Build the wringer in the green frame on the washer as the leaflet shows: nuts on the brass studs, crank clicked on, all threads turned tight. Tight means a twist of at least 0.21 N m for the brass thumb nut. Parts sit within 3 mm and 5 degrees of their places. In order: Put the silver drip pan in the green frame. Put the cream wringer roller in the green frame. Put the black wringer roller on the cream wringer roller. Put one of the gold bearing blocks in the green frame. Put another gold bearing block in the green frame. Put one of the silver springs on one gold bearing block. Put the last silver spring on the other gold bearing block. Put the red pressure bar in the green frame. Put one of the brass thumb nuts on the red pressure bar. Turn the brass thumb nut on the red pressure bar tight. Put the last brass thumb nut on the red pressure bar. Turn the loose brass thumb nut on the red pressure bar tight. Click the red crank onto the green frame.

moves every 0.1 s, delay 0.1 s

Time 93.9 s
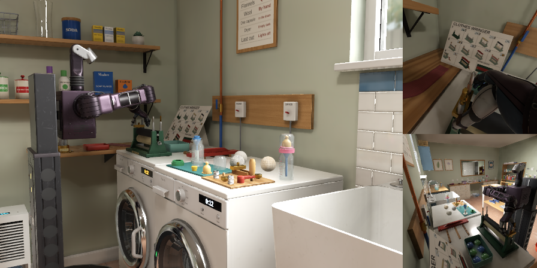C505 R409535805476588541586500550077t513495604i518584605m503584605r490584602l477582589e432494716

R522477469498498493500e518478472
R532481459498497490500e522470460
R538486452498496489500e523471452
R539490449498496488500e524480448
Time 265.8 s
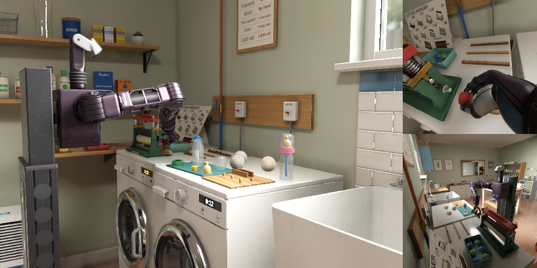C505 R453554725439559553578535552018t512524604i521554605m504554605r491535547l482536543e472496625

R497509518504505503500
R499505511503504501500
R500503504
R500501501
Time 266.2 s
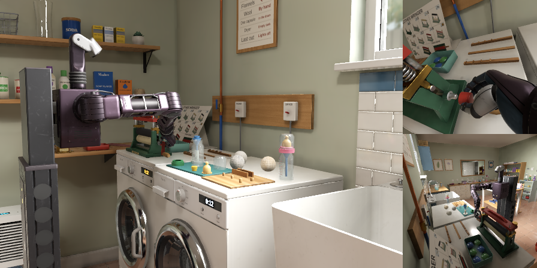C505 R452557732441554560580535548018t512524604i521554605m504554605r491535547l482536543e469505631

hold
hold
Rt504529488i497483494m500485493r500501500
hold
hold
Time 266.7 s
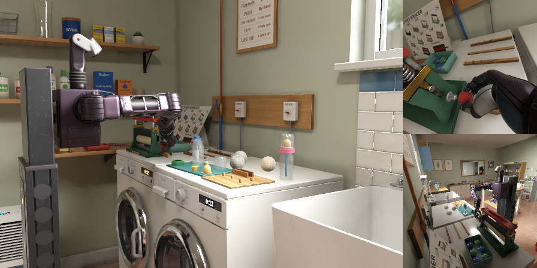C505 R452558732441554560581535548018t512524604i521554605m505554605r491535547l482536543e469506631

hold
hold
R499499499t504528489i497484494m499486493
Rt504527489
hold
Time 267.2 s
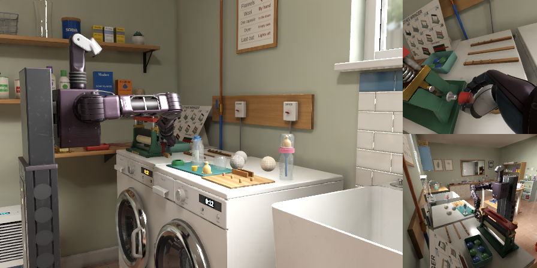C505 R452558732441554560581535548018t512524604i520554605m505554605r491536547l482536543e470506631

R498499499
Rt504528488m500486493
hold
R499499501499500500500
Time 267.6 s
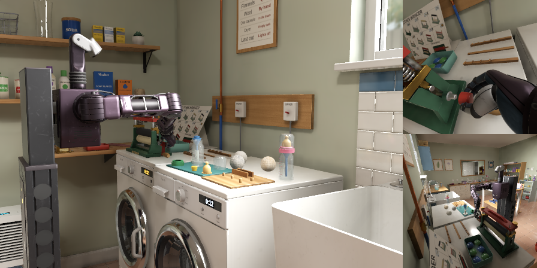C505 R452557732441554560581535548018t512523604i520554605m504554605r491536547l482536543e470506631

R498499503498500499500
R496499504
R495500504498500499500
R496500504498500499500
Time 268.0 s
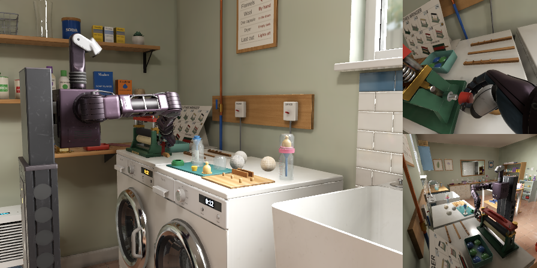C505 R451557733441555559581535547018t512523604i520554605m505554605r491536547l482536543e469505632

R497499505
R497499505499500499500
R496499504
R496500504
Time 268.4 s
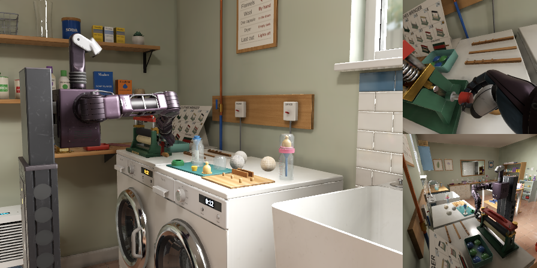C505 R450557734442557558581535547018t512523604i520554605m505554605r491536547l482536543e467504634

R496499504e499508502
R496499505e499511502
R496499504e499509502
R496499503e499505502
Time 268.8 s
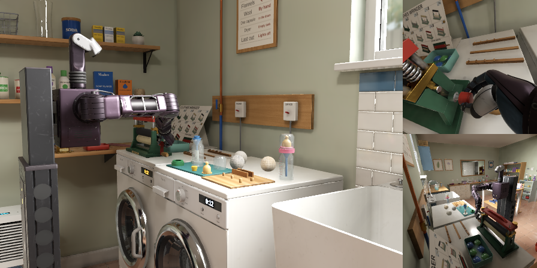C505 R449558736442557558581535546018t513523604i520554605m505554605r491536547l482536543e466507636

hold
hold
R499499500
hold
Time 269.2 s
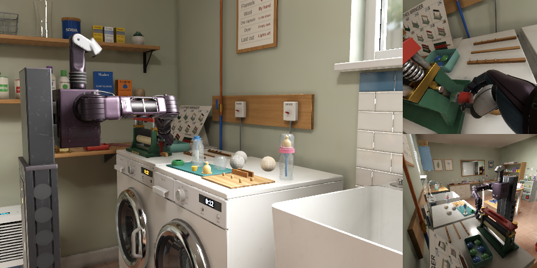C505 R449558737442557558581535546018t513524604i520554605m505554605r491536547l482536543e466508636

hold
R497500502
R496500505e497506503
R495499507e496509505
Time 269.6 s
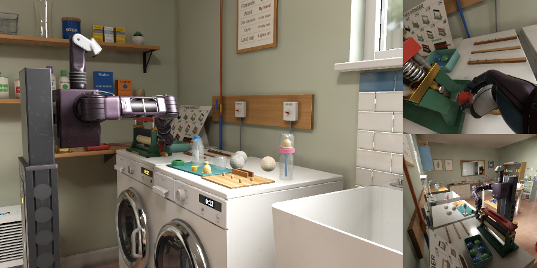C505 R448558738442557558581535546018t513524604i520554605m505554605r491536547l482536543e466508636

R495499506e497510503
Re498504502
hold
R498499500
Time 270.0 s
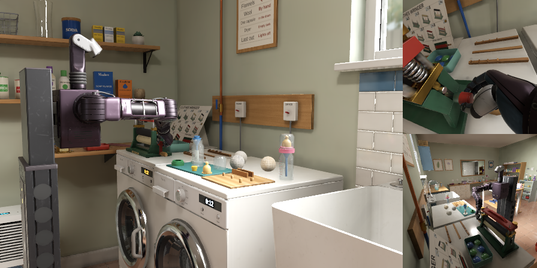C505 R448558739442557558581535546018t512523604i520554605m505554605r491536547l482536543e465511637

R500499497t504529488i498483494m500485493e504507494
R502499495e505508493
R503499493e505507493
hold
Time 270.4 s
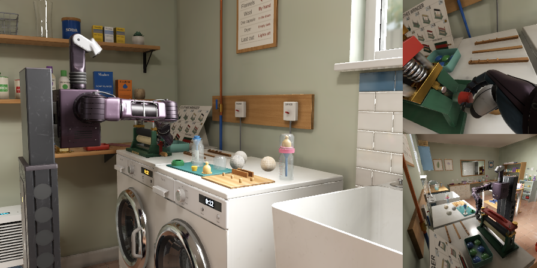C505 R448558738442557558581535547018t513524604i521555605m506554605r491536547l482536543e466513636

R502499494t502527489m499486493
Rt502525490
Rt501524491i496483494m499487494
Rt501523491
R502498497t501522492i497484494m498488494
R500498500e499504501
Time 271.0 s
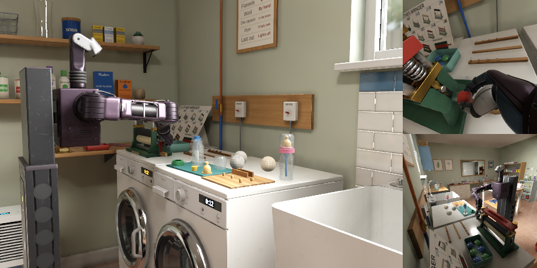C505 R448558738442557558581535547018t514524604i520555606m507554605r491536547l482536543e466514635

R499498501t501523491
hold
Rt502526490i497484494m499487494
Rt502527489i497483494m500486493
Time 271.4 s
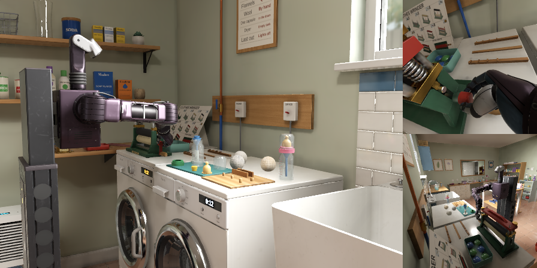C505 R448558739442557558581535546018t513523604i520554605m505554605r491536547l482536543e466515636

hold
Rt502521493i499487496m500489495
Rt500507498i500496499m499496499
Rt500499500i500501500m498501500
Rt500497500i500503500m499503500
Rt500495500i500505500m499505500
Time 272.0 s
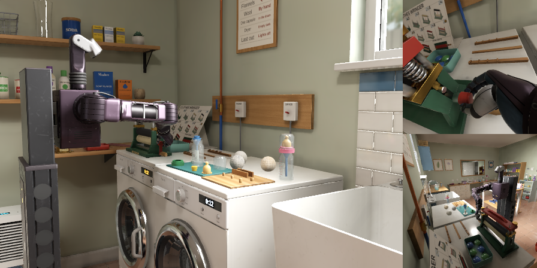C505 R448558739442557558581535546021t513522604i519556606m505555606r491536547l482536543e466515636

R499500500t500488500i500512500m500513500r500498502l500498502
Rt500490500i500510500m500511500r500497503l500499502
Rt500494500i500506500m501507500r500498505l500499504
Rl500499503
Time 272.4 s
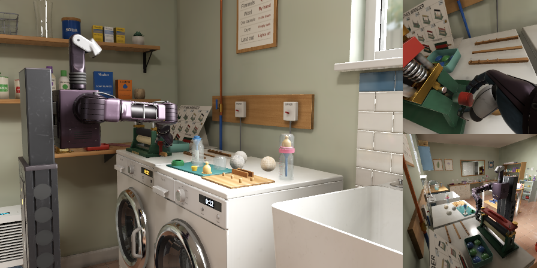C505 R448558739442557558581535546042t513512604i519567606m505567605r491534549l482534544e465515636

Rr500500503l501498503
Ri501500500l501499503
Rr500500502l501499502
hold
Rr500500502l500500501
hold
